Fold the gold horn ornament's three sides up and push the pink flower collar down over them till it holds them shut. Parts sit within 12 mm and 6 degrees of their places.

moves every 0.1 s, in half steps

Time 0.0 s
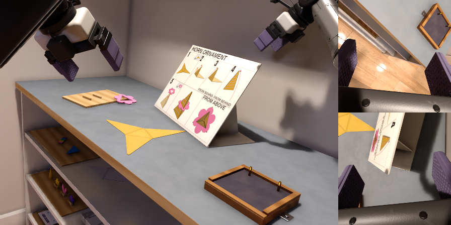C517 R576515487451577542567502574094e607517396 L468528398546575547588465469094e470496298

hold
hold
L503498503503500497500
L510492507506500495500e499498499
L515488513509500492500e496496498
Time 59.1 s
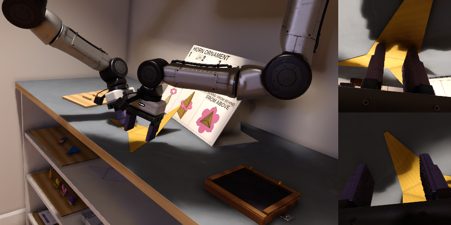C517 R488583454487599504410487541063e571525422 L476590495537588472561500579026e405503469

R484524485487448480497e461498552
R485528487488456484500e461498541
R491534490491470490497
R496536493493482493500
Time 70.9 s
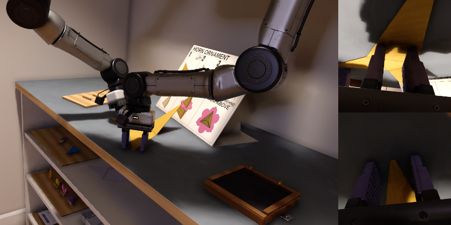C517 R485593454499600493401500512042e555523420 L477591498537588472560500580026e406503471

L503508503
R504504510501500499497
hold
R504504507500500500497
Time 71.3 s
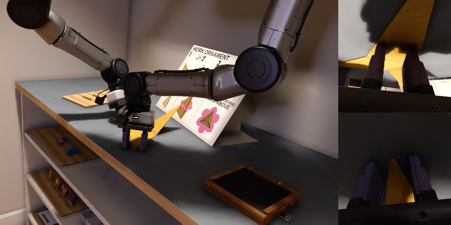C517 R485593454499600493401500512037e555523421 L477591498537588471560501580026e407503471

hold
R504504504501500499497
hold
R504504504500500500497
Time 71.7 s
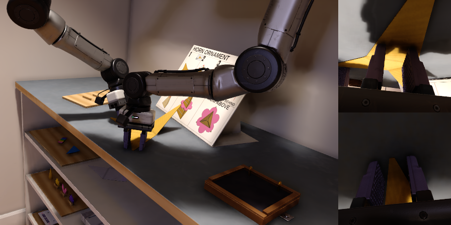C517 R485593454499600493401500512031e555523421 L477591498537588471560501580026e407503471

hold
R504504504500500500497
hold
R503504503500500500497
hold
L501508501
R501504501500500500496
R501504501500500500508
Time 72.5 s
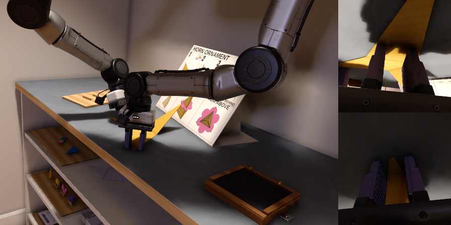C517 R486593455499600493401500512027e555523421 L477591499537588472560501580026e407503471

hold
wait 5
Re506502516
Re520504539
Re526504558
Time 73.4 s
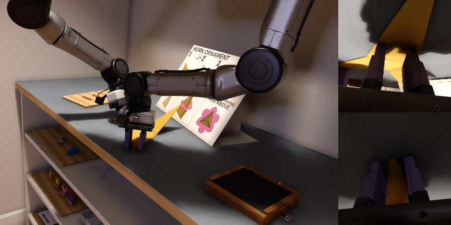C517 R486593455499600493401500512027e557524424 L477591499537588472560501580026e407503471

Re526502566
Re523498569
Re518494570
Re515492570
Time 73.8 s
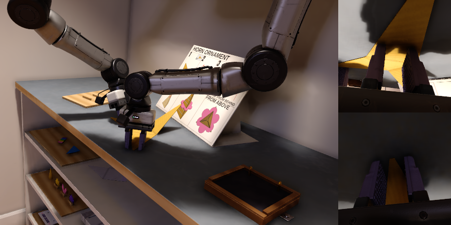C517 R485593455499600493401500512027e562524439 L477591499537588472560501580026e407503471

Re510488570
R501500501e507486564
R503490503497500500500e505490541
R503476503e508496520
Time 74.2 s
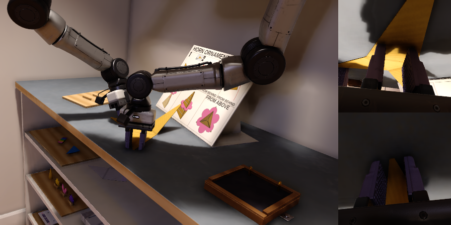C517 R486593455499600492401500512027e564521451 L477591499537588472560500580026e407503471

R503462506494500500500e514496515
R504452510490500501500
R504450516489500502500
R503452521487500501500
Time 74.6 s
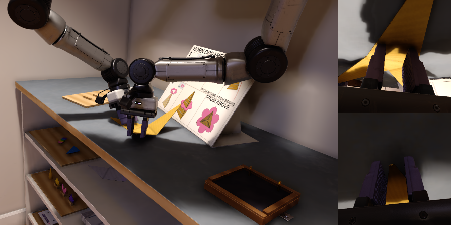C517 R486583457498599486401500512027e567521454 L477591499537588472560500580026e407503472

R504454528486500502500
R504458534484500504500
R504462537483500502497
R505466538482500501500
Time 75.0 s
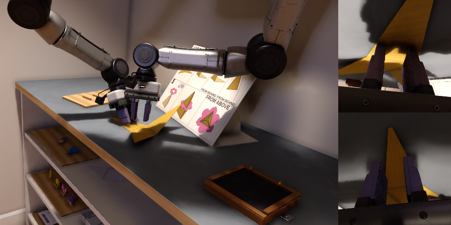C517 R487574464497597475401500512026e568519459 L477591499537588472560500580026e407503472

R505472541480500502500
R507476546480500502500e499486534
R505480547480500502500e494484535
R505488538483500502500
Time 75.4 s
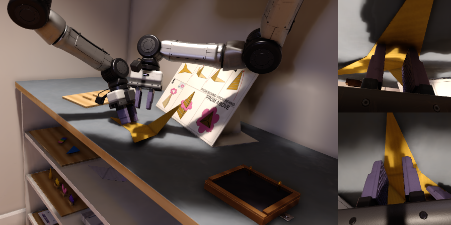C517 R488568474496592461401500512023e567516466 L477591499537588472560500580026e407503471

R503496519
hold
hold
L501500499
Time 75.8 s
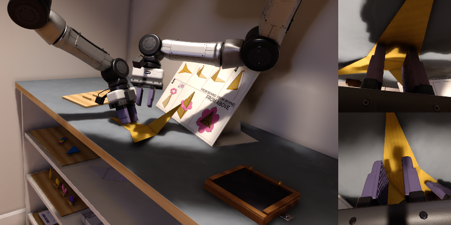C517 R488568476495590457401500512023e567515467 L477591499537588472560500580026e407503472

hold
R500500500
hold
hold
R499500487506500500526 L500502500
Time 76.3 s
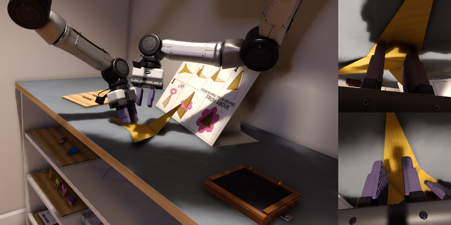C517 R488568476495590457401500512023e567515467 L477591499537588472560501580026e407503472

R496500472513500499500 L500506500
R495504453521498497500 L499508499
R494508446528498496500 L499510499
R495524447527500497500
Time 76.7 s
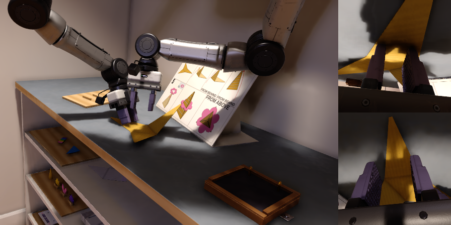C517 R487569466497596474401500511046e568517463 L477591499537588472560500580026e407503472

R495542453526500498500
R496556457524500497500
R497560462521500497497
R498562472514500498500e490508477
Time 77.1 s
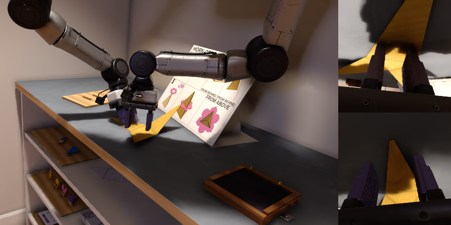C517 R486581457499599490401500511049e567520455 L477591499537588472560500580026e407503472

R499558484508500500500e488504487
R500548494
R500536497
R500518500500500500500
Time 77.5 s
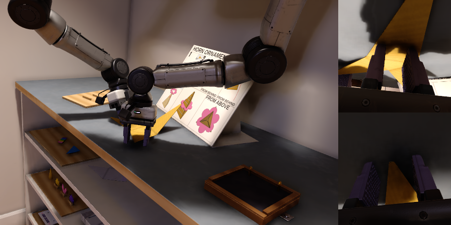C517 R486591456499600492401500511046e565521452 L477591499537588472560500580026e407503472

hold
hold
R501500499500500500497
R501500499500500500496
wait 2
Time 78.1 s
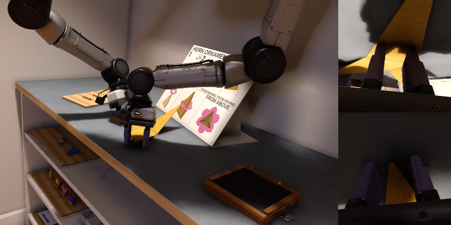C517 R486591456499600493401500511042e565521452 L477591499537588472560500580026e407503472

R501500501500500500497
hold
R500500500500500500497
hold
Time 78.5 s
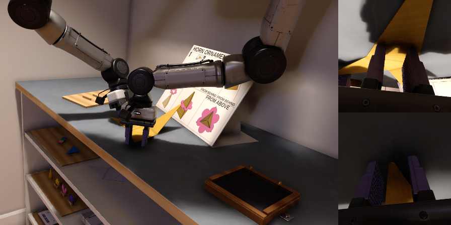C517 R486591456499600493401500511036e565521452 L477591499537588472560500580026e407503472

R501500499500500500497
hold
R500500500500500500497
R500500500
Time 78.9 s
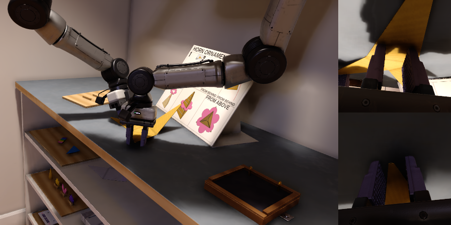C517 R486591456499600493401500511030e565521452 L477591499537588472560500580026e407503472

R501500499500500500497
hold
hold
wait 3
R501490501
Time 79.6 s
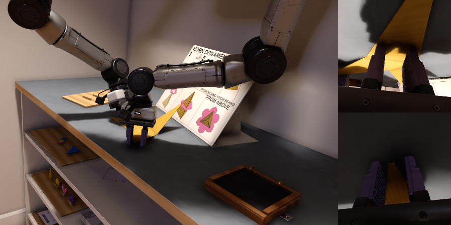C517 R486591456499600493401500511029e565521452 L477591499537588472560500580026e407503472

R503476506497500500500
R504462513493500501500
R505454520490500501500
R506452527487500501500
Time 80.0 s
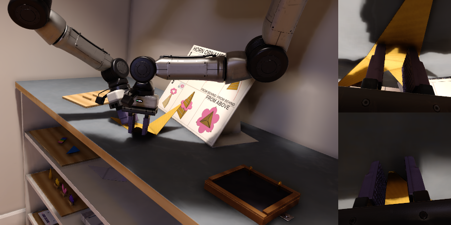C517 R487582459498599487401500511028e567520455 L477591499537588472560500580026e407503472

R504456531484500501500e509490533
R504460537483500502500
R505464541482500501500
R507470546480500502500
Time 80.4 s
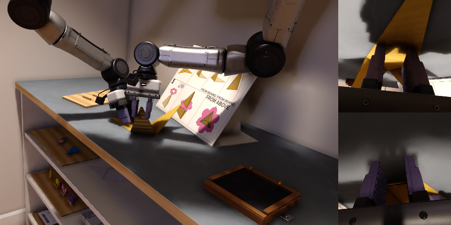C517 R487574466497597475401500511028e568518461 L477591499537588472560500580026e407503472

R506476548477500502500
R506482551476500503500
R506488551473500503500
R506492548474500505500
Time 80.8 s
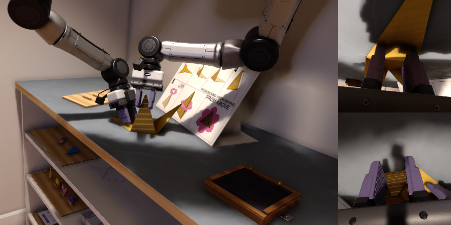C517 R489569477495590456401500510028e567515467 L477591499537588472560500580026e407503472

R505496541479500503500
R503498524487500501500
R501500507494502500518
hold
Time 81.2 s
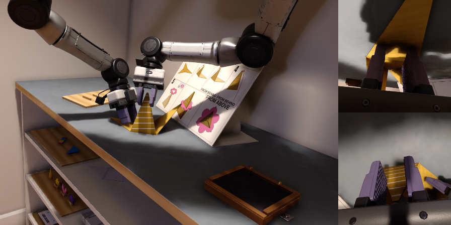C517 R489569482494585448401500511027e564513471 L477591499537588472560500580026e407503472

R501502499500500500500
hold
R500500500
hold
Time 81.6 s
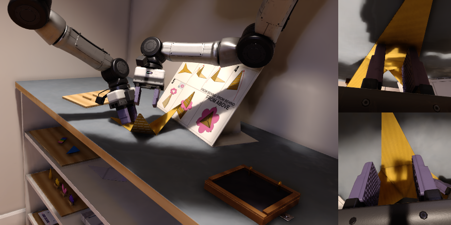C517 R489569482494586448401500511046e564513471 L477591499537588472560500580026e407503472

R500500500500502500540
R503502500504508499540
R506504497510520496540
R510506496516536496500
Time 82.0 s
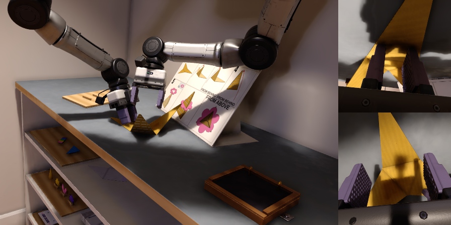C517 R490569482490588454402501521077e566514469 L477591499537588472560500580026e407503472

R516508496521550497500 L499510499500500500497
R519510497523560498500e559520449 L500504500
R517508495521566502500e558520439 L501496499
R517508495518568508500e553522427 L513488493497498494497
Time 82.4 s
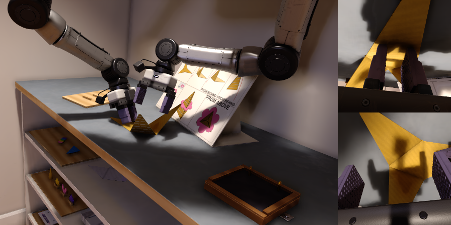C517 R494571481474594476422494562094e578519459 L478591499538588472560500580020e407503472

R517508495516568512500 L525482485491498487500
R519508497514566515500 L539484472485500481497
R519506497511566517500 L550490465483500475500
R520506495508564523500 L545500467485500478497
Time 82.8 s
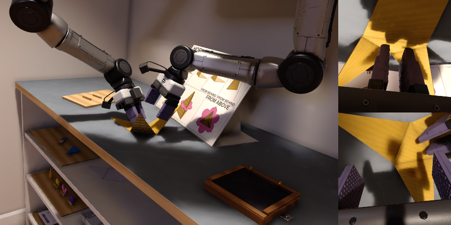C517 R498572480457590502463480591094e587523440 L486588493551578463559500581014e409505470

R519506494504562528500e524504402 L534510475488500484500
R519506497503562533500e518498402 L519516485493500493497
R517504498501560537500e508496400 L507518496
R517504495498558540500e504492404 L499512499500500500497
